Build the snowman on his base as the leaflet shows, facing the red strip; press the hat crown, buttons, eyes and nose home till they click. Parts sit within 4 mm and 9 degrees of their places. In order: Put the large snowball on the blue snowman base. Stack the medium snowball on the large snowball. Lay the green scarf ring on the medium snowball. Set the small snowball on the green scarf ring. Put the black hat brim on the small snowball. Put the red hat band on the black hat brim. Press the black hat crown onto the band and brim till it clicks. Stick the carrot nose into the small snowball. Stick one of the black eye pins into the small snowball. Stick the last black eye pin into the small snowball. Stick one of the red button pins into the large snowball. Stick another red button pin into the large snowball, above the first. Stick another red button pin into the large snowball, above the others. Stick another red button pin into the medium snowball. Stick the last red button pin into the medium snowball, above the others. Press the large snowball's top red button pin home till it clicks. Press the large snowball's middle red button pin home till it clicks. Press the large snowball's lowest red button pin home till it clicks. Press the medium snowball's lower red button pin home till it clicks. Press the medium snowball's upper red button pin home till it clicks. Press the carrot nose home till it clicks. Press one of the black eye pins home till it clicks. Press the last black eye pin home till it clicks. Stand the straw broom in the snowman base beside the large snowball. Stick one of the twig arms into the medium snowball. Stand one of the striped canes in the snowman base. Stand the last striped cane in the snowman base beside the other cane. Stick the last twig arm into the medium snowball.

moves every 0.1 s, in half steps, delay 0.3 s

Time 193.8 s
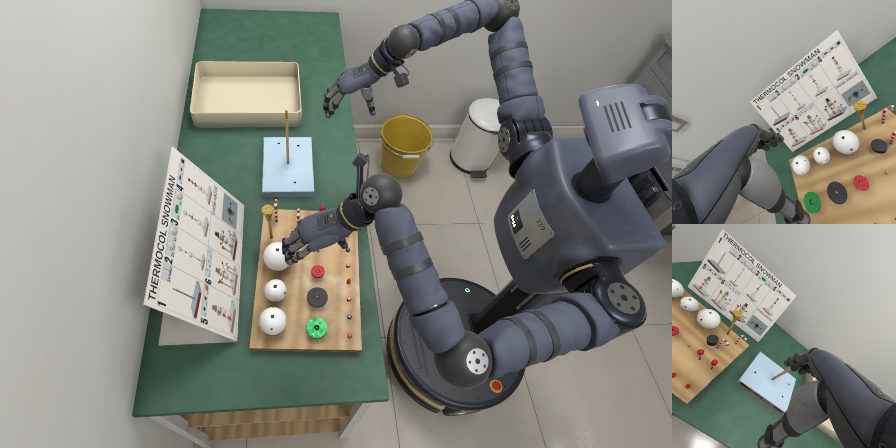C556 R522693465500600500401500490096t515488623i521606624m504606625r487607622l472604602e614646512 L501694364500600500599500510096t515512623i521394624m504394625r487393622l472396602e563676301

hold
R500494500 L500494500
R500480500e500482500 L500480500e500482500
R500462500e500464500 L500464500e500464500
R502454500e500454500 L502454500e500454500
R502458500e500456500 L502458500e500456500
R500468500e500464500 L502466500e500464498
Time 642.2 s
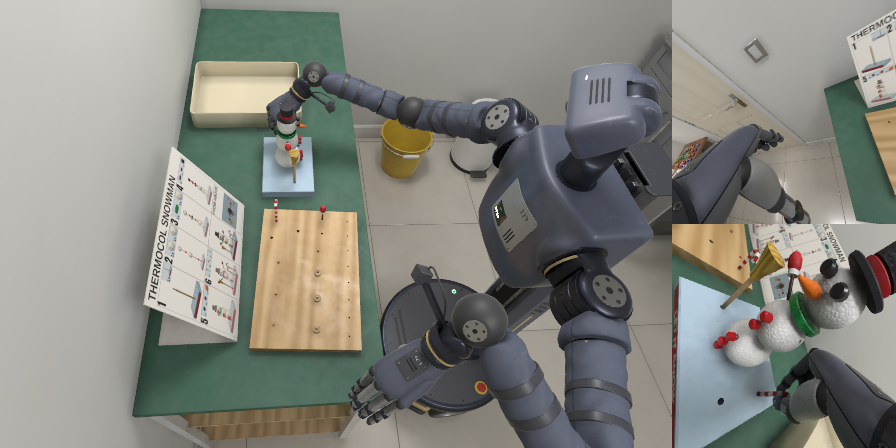C556 R470750502475595518432496427000t515537624i516555626m507545563r490542556l478541551e571717494 L530683294500600500588500547096t515512623i521394624m504394625r487393622l472396602e599668248

hold
R500500500500496500500
R500500500500496500500
hold
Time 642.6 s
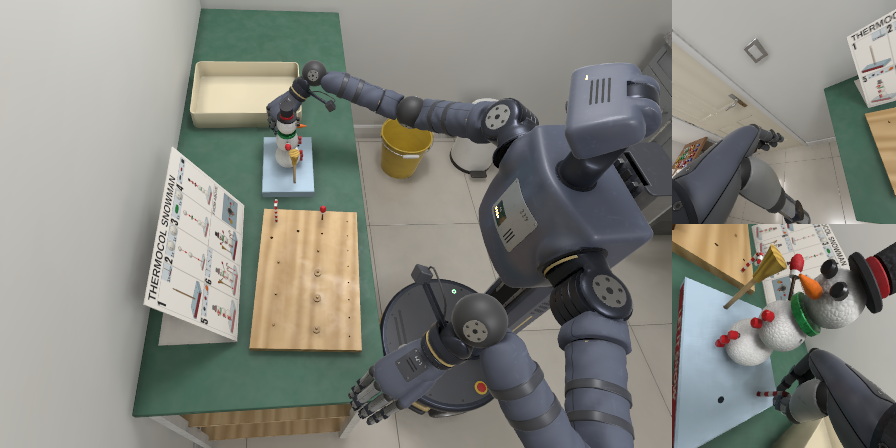C556 R470750502474595517434496425000t515537624i516555626m507545563r490542556l478541551e571717494 L530683294500600500588500547096t515512623i521394624m504394625r487393622l472396602e599668248

hold
hold
Rt501506498i501494498
Rt501500500i500499500
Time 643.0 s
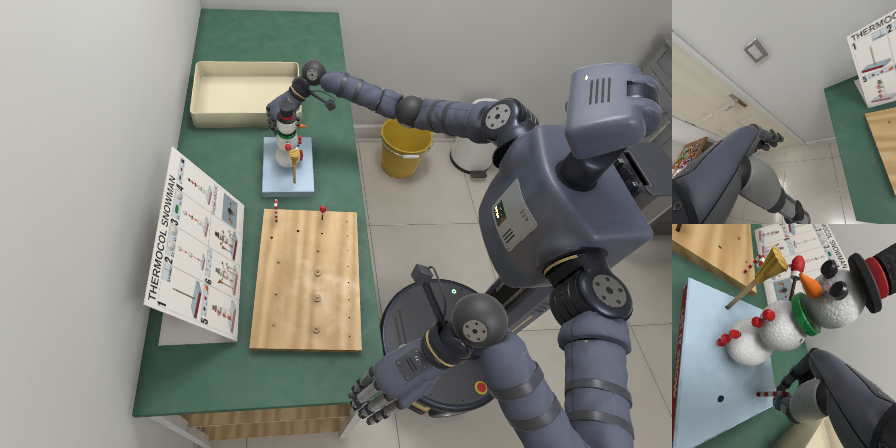C556 R470750502474595517436496424000t515537624i516555626m507545563r490542556l478541551e570716494 L530683294500600500588500547096t515512623i521394624m504394625r487393622l472396602e599668248

Rt500499500i500502500
Rt500498500i500503500
Rt500496500i500504500
Rt500492500i499509500m500500502r500499502l500499501
Ri499509500m500499505r500497503l501498503
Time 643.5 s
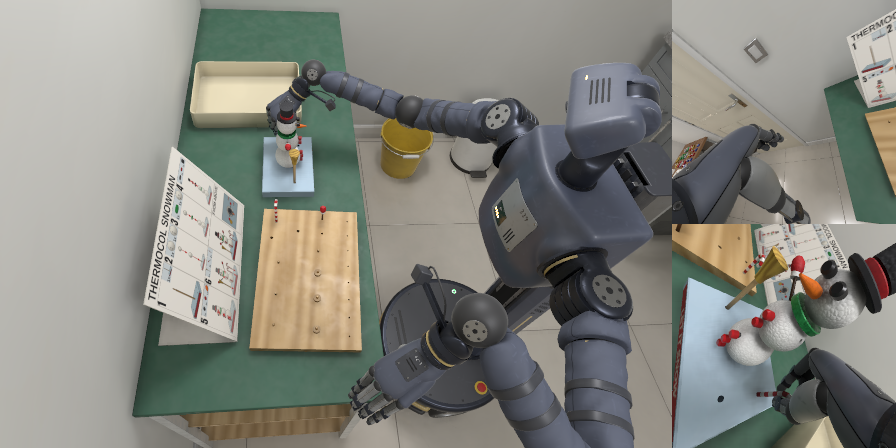C556 R470750502474595517436496424000t515535625i516556626m507545563r490542556l478541551e570716494 L530683294500600500588500547096t515512623i521394624m504394625r487393622l472396602e599668248

Ri499507499m500499504r500499506l501499505
Rm500498505r500499504
Rm500499504r500500503l500500502
Rm500499504r500500502l500500502
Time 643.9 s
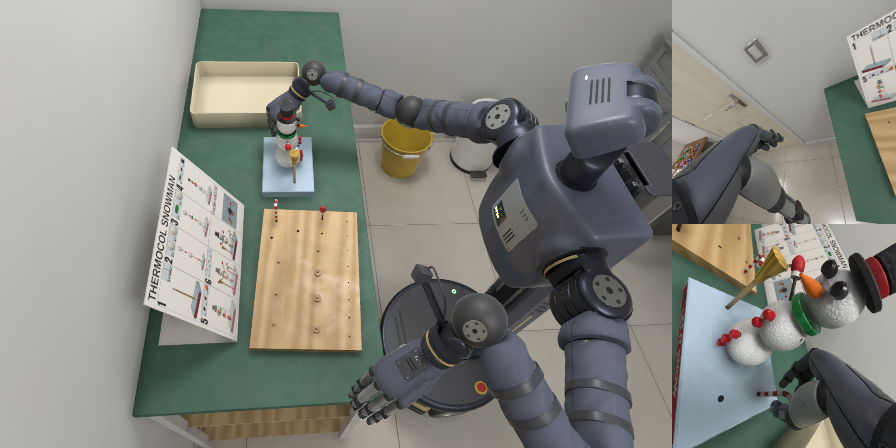C556 R470750502474595517436496424012t515528624i515565626m507544567r490540559l478539553e570716494 L530683294500600500588500547096t515512623i521394624m504394625r487393622l472396602e599668248

Rr500500502
Ri500499500m500500502r500500502l500500502
Rr500500502l500500502
Rr500500502
R501488502m499501501
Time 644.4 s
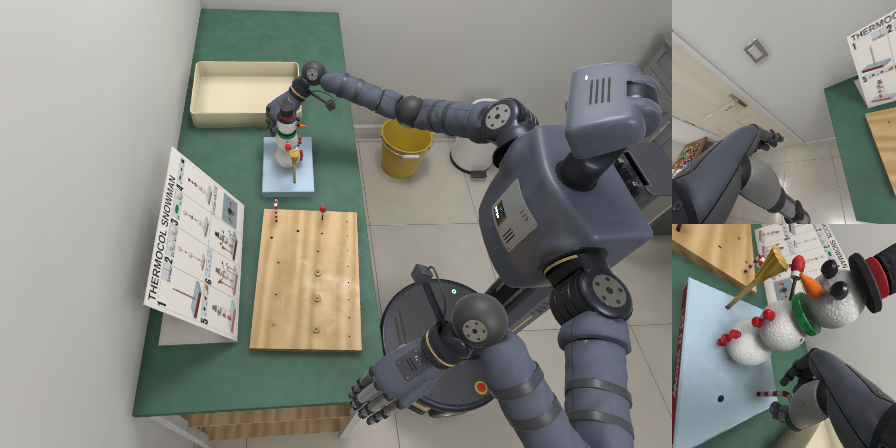C556 R470750502474595517436496424013t515527624i515567625m507542572r490540564l478539558e570716494 L530683294500600500588500547096t515512623i521394624m504394625r487393622l472396602e599668248

R501470502
R502450499
R501438497
R500438500
R500448500
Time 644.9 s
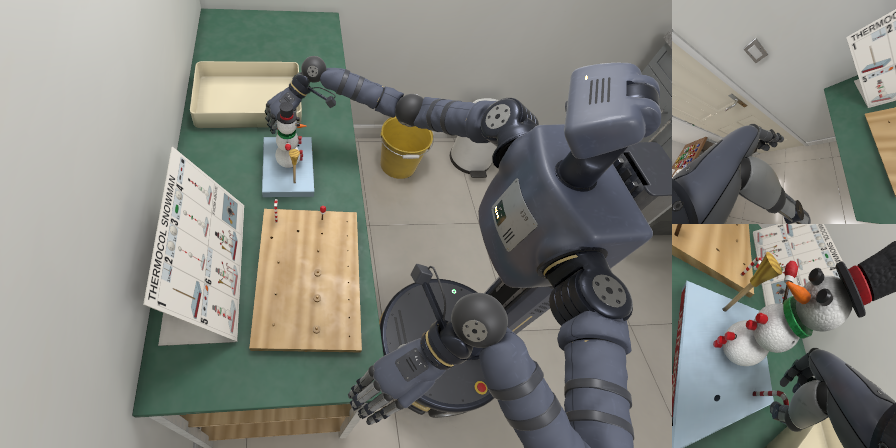C556 R470746502474595517435496424013t515527624i515567625m506543574r490540566l478539559e570715494 L530683294500600500588500547096t515512623i521394624m504394625r487393622l472396602e599668248

R500466500
hold
R500498500
R500500500
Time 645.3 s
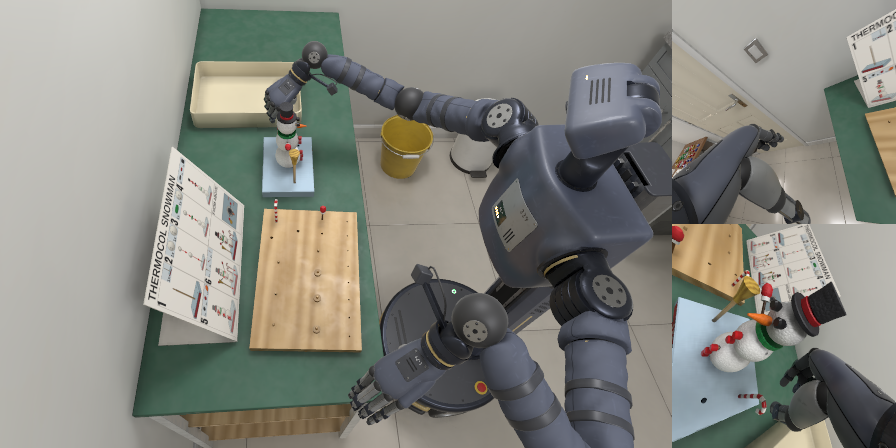C556 R470734502474595517435496424013t515527624i515567625m506543574r490540566l478539559e569711496 L530683294500600500588500547096t515512623i521394624m504394625r487393622l472396602e599668248

hold
R497490499t500498500i500502500
R489472500e481488490
R480448493499500498500
R471426477497500497500
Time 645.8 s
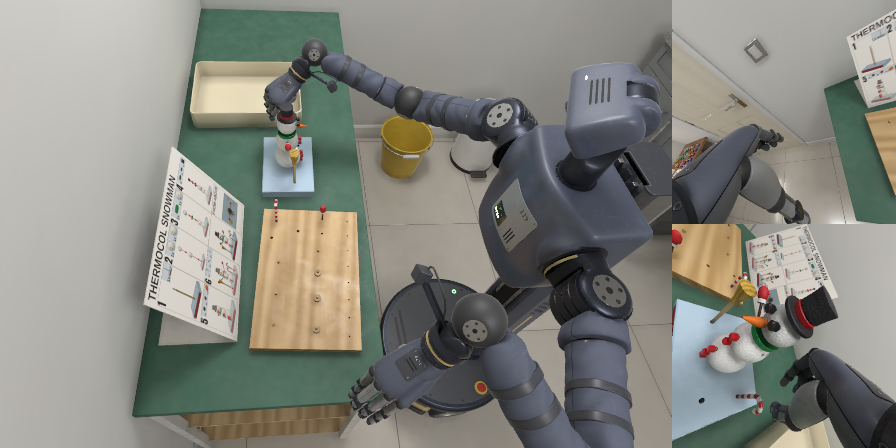C556 R470733502474595517435496424013t515527624i515567625m506543574r490540566l478539559e568710497 L530683294500600500588500547096t515512623i521394624m504394625r487393622l472396602e599668248

R468420459494500496500
R472424440493502494500
R476438423493502492500
R481454410491502493500
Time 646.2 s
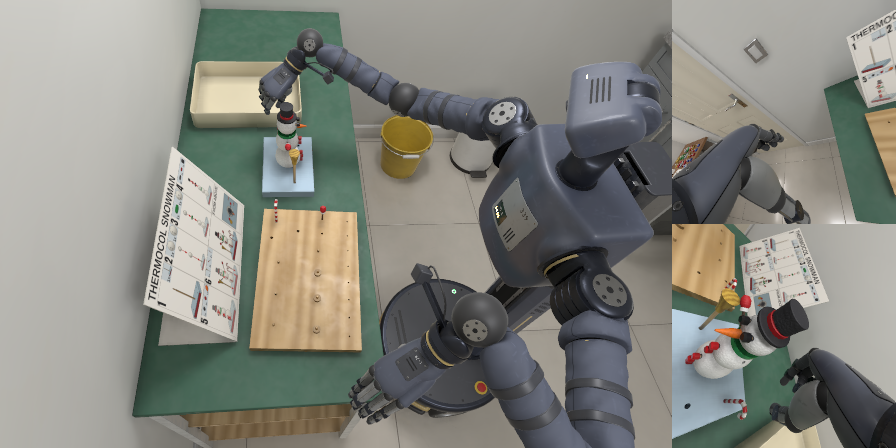C556 R466723500475596516435496424016t515525624i515569625m506543574r490540566l478539559e562705494 L530683294500600500588500547096t515512623i521394624m504394625r487393622l472396602e600667248

R487470402491502493500
R492482400491502493500
R499496399490502491500e480518461
R502508398490502491500
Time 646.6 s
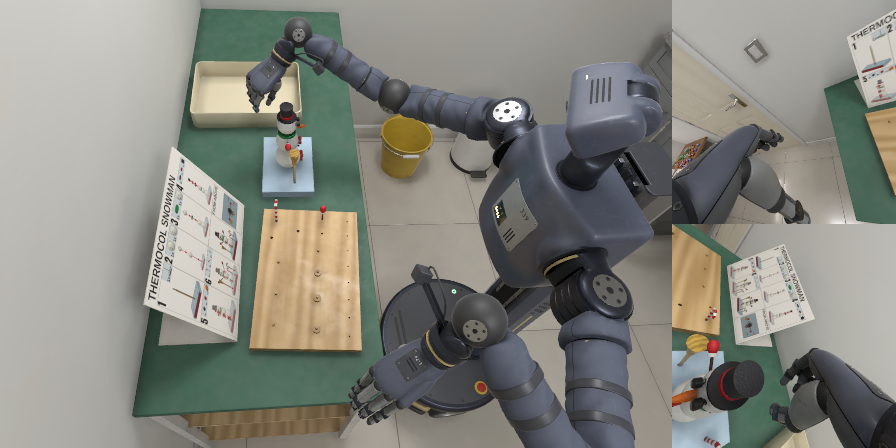C556 R461710484480597510434495425016t515525624i515569625m506543574r490540566l478539559e553698488 L530684294500600500588500547096t515512623i521394624m504394625r487393622l472396602e600667248

R507518398490502491500
R510526401490502491500
R514536406491502493500
R518548411491502493500
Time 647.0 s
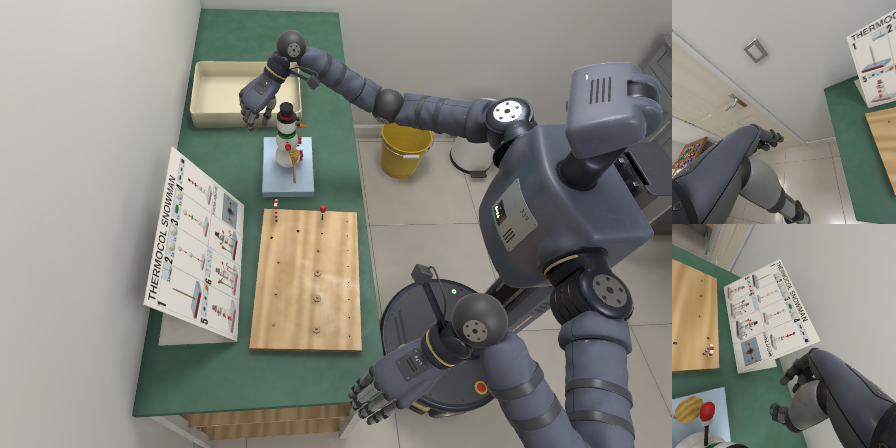C556 R461708462486599504433494426016t515525624i515569625m506543574r490540566l478539559e549701480 L530683294500600500588500547096t515512623i521394624m504394625r487393622l472396602e599667248

R521558418491502493500
R525566428491502493500
R528574441493500494500
R532580455494500496500e535558484
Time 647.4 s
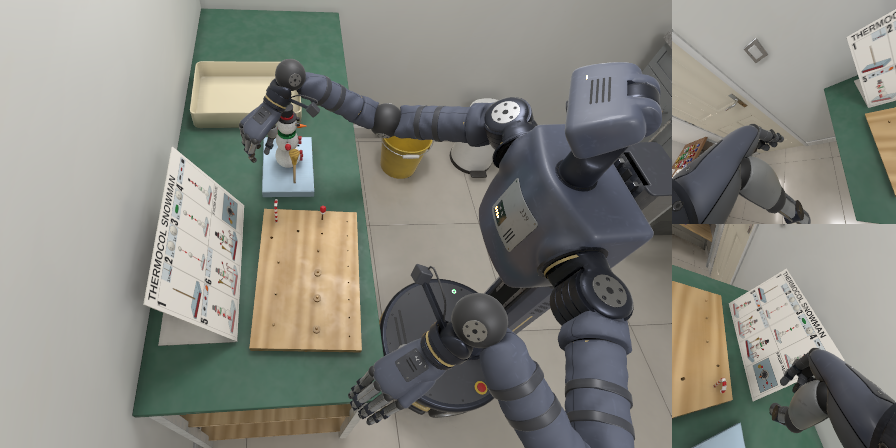C556 R464716441492600498431493428016t515525624i515569625m506543574r490540566l478539559e549709474 L530683294500600500588500547096t515512623i521394624m504394625r487393622l472396602e599667248

R529572469
R522556485
R513534495
R506514498
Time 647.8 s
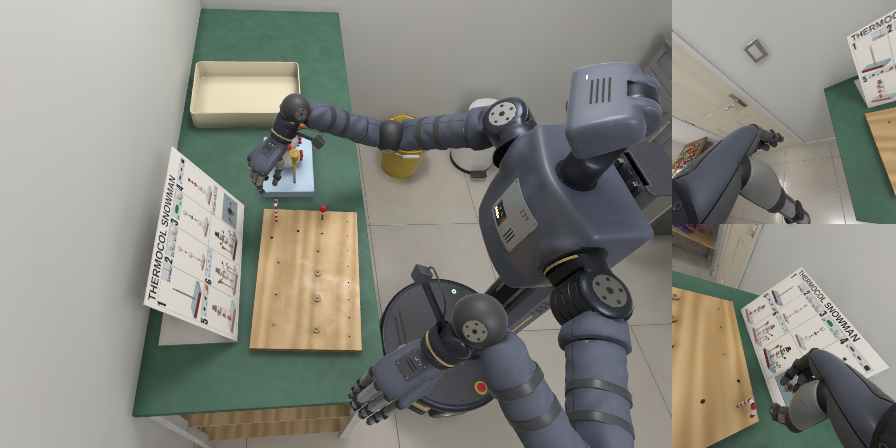C556 R470731428496600493430492429016t515525624i515569625m506543574r490540566l478539559e554720470 L530683294500600500588500547096t515512623i521394624m504394625r487393622l472396602e599667248

hold
hold
hold
hold
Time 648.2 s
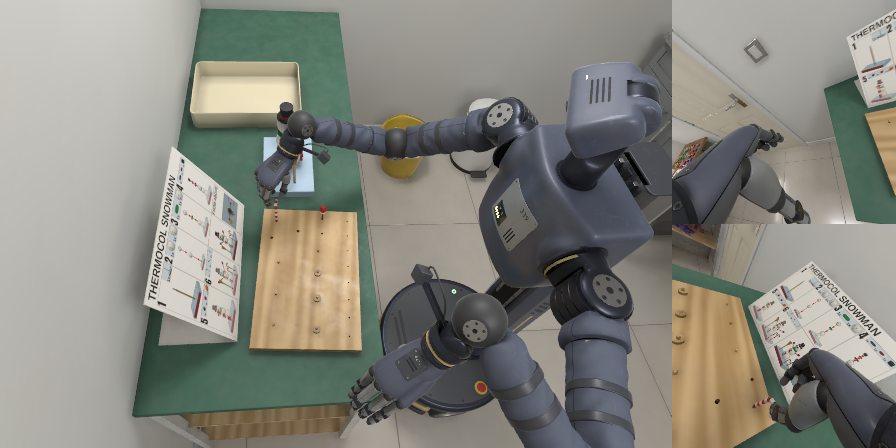C556 R473739426496600492430492429016t515525624i515569625m506543574r490540566l478539559e558726469 L530683294500600500588500547096t515512623i521394624m504394625r487393622l472396602e599667248

R500514500500502500500
R500528500500504500500
R502536499500504500500
R502536499500504500500
R502532499500504500500
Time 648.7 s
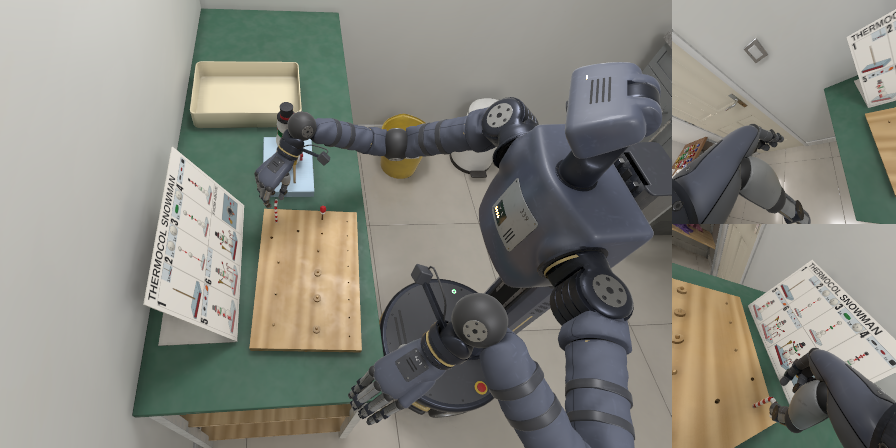C556 R473741426497600492430492429016t515525624i515569625m506543574r490540566l478539559e559726469 L530683294500600500588500547096t515512623i521394624m504394625r487393622l472396602e600667248

R500522500
R500518500
R500514500
R500508500
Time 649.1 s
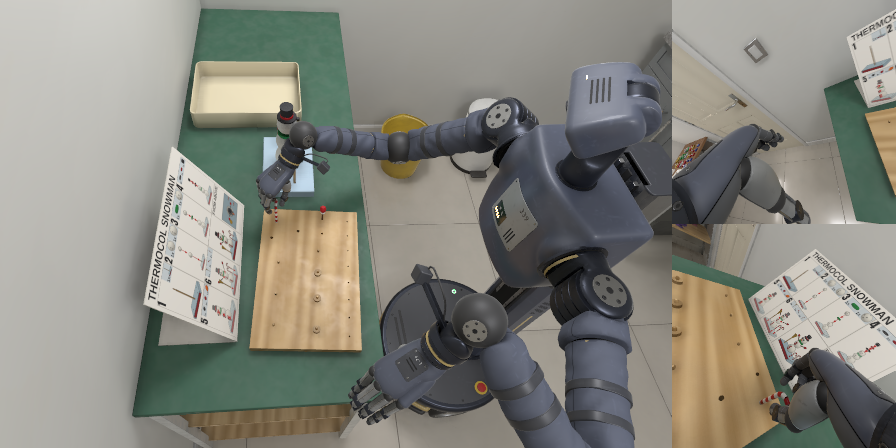C556 R473748426496600492428492432016t515525624i515569625m506543574r490540566l478539559e561729469 L530683294500600500588500547096t515512623i521394624m504394625r487393622l472396602e600667248

hold
hold
Rt500505500i500497500
Rt500506500i500496500
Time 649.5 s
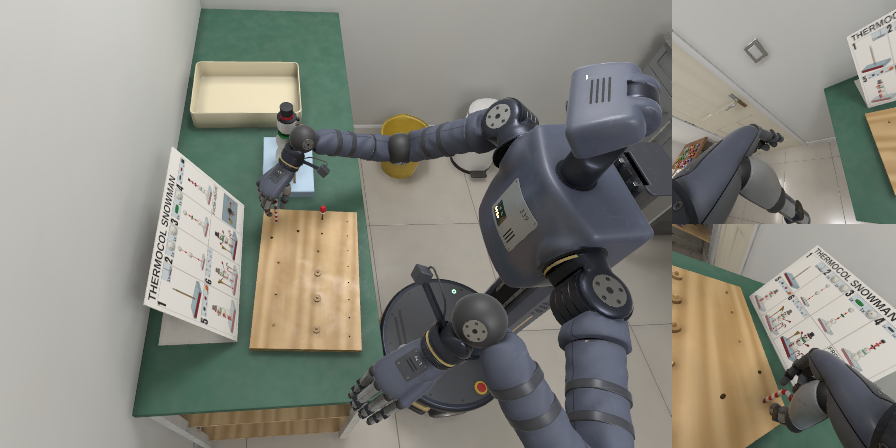C556 R473751426496600492428492432016t515525624i515569625m506543574r490540566l478539559e562730469 L530683294500600500588500547096t515512623i521394624m504394625r487393622l472396602e600667248

hold
Rt500505500i500496500
Rt500504500i500496500
Rt500504500i500496500
Rt500505500i500495500
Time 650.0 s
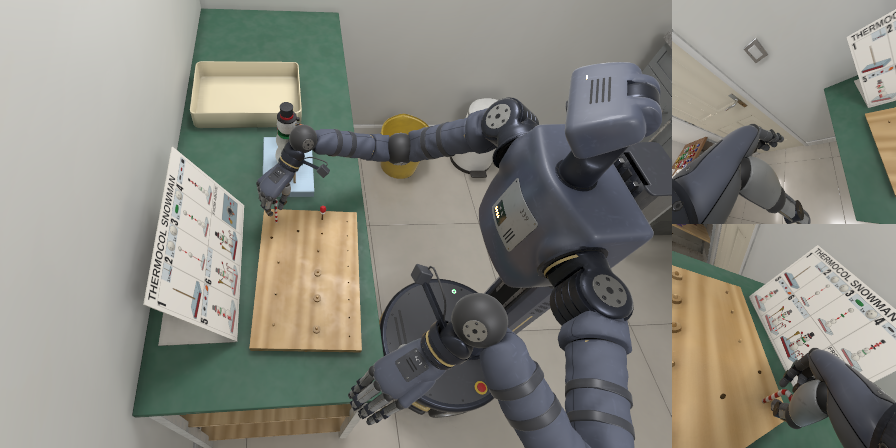C556 R473750426496600492428492432009t515530624i516566625m506543574r490540566l478539559e562730469 L530683294500600500588500547096t515512623i521394624m504394625r487393622l472396602e600667248

Rt500505500i500495500
Rt499505500i500495500
Rt500505500i501495500
Rt500503499i500497499
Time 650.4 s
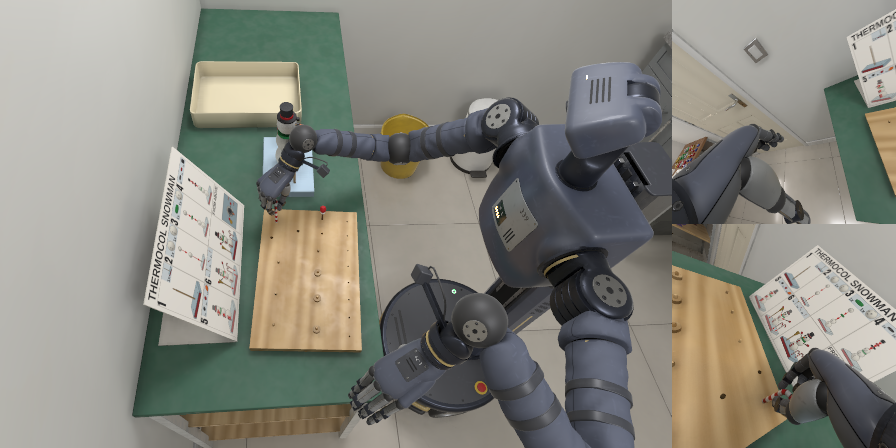C556 R473750426496600492428492432001t515536625i516560625m506543574r490540566l478539559e562730469 L530683294500600500588500547096t515512623i521394624m504394625r487393622l472396602e600667248

Rt501508497i501492497m500500498r500500499l501500499
Rt501513494i502487494m500500497r500500497l501500497
Rt502514495i503486495
Rt501514495m500500497r500500497
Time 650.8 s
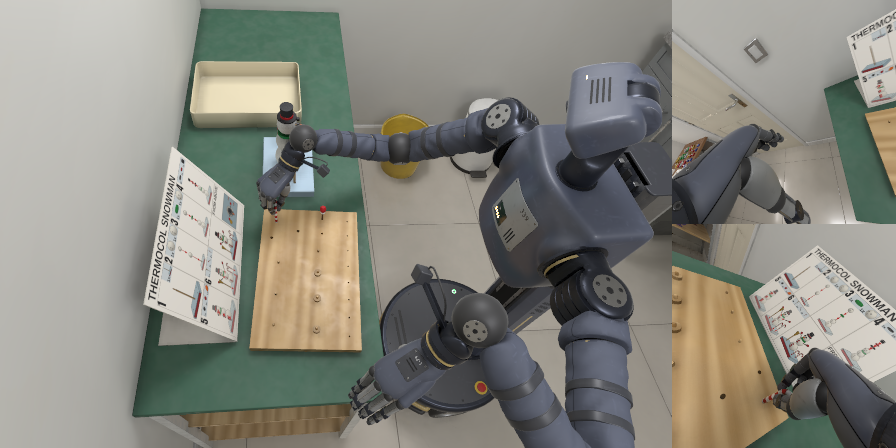C556 R473750426496600492428492432000t515538625i516558626m506543574r490540566l478539559e562730469 L530683294500600500588500547096t515512623i521394624m504394625r487393622l472396602e600667248

Rt502514495i502487495m500500497r500500497l500500498
Rm500500497l500500498
Rm500500497r500500497l500501498
hold
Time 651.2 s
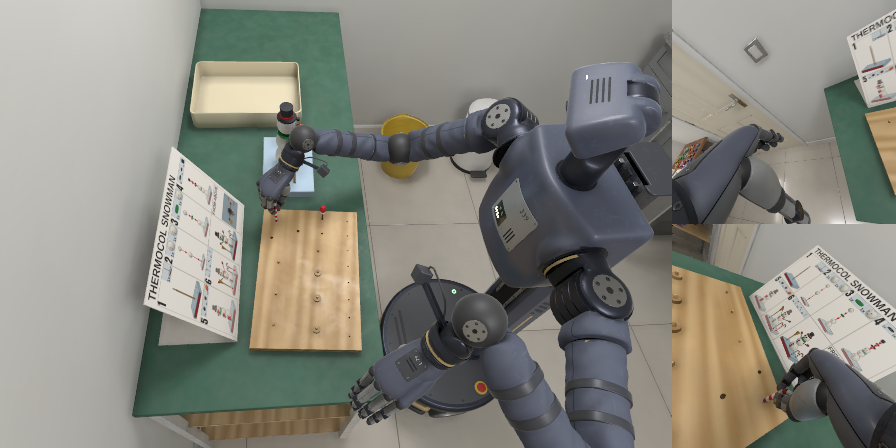C556 R473750426496600492428492432000t515539624i517556625m506544570r490540562l479540556e562730469 L530683294500600500588500547096t515512623i521394624m504394625r487393622l472396602e600667248

Rm500500497r500501497l500501498
R500492500
R500484500m500500497l500501498
R501478502r499501499l500501498
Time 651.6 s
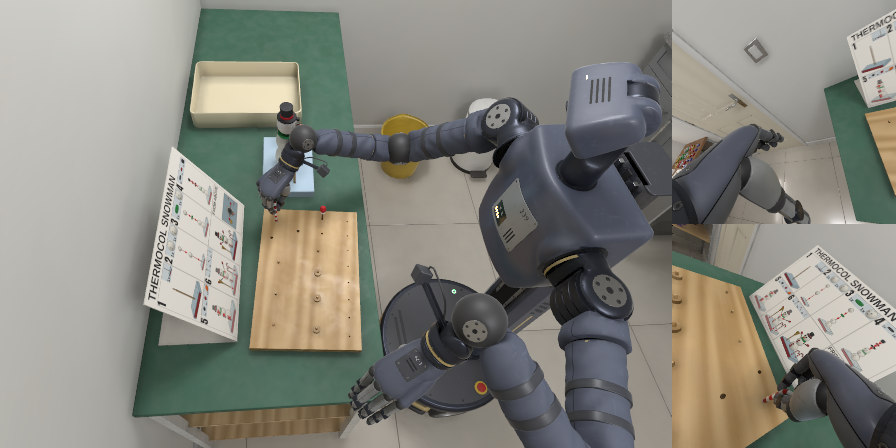C556 R473750426496600492428492432000t515539624i516556625m506544567r490540559l479540554e562730469 L530683294500600500588500547096t515512623i521394624m504394625r487393622l472396602e600667248

R501478502
R500478500t503514495m500501499r500501499
R502482499
R519482503
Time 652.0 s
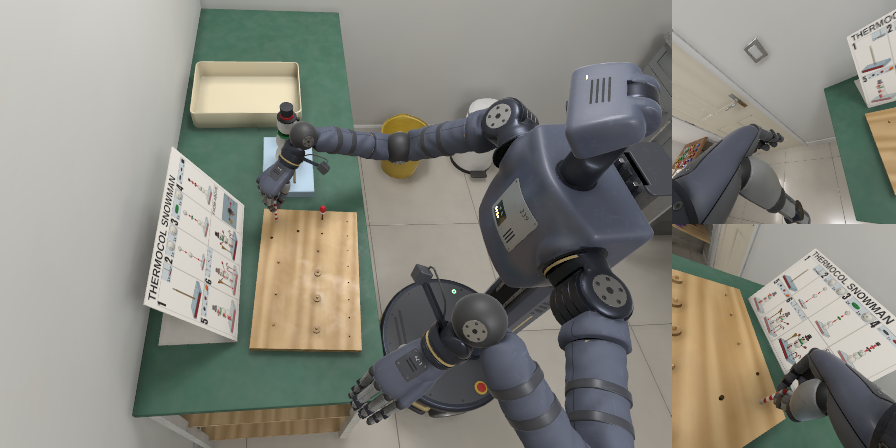C556 R473747426496600492428492432000t515539624i516556625m506544564r490541557l478542551e562729469 L530683294500600500588500547096t515512623i521394624m504394625r487393622l472396602e600667248

R537478511r499502499
R559470528
R570464545502498499500
R573462559
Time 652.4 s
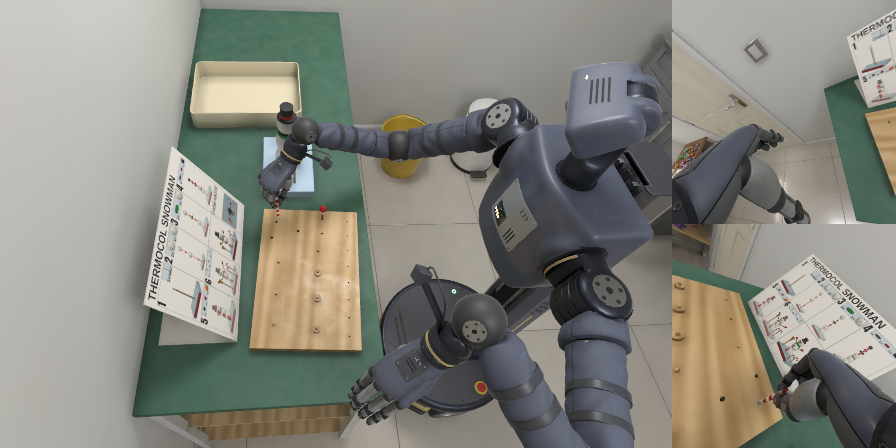C556 R476743426496600492428492432000t515539624i516556625m506545563r490542556l478542551e561728470 L530684294500600500588500547096t515512623i521394624m504394625r487393622l472396602e600667248

R569462569501496497500
R562462579501496497500
R555466584502496499500
R548470588502496499500e543484549
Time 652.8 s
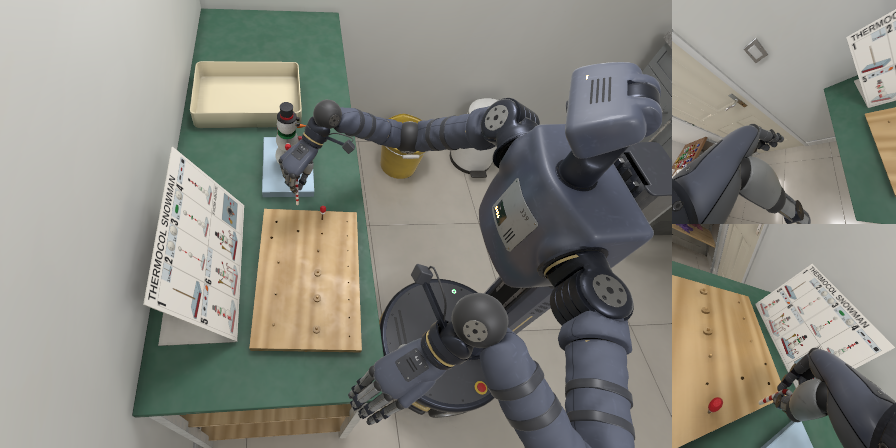C556 R490735436496600493428492431000t515539624i516556625m506545563r490543556l478542551e570729480 L530683294500600500588500547096t515512623i521394624m504394625r487393622l472396602e600667248

R543472593501494497500e541482544
R537474597e538478541
R531480600502496499500e537476539
R522488603502496499500e529476534
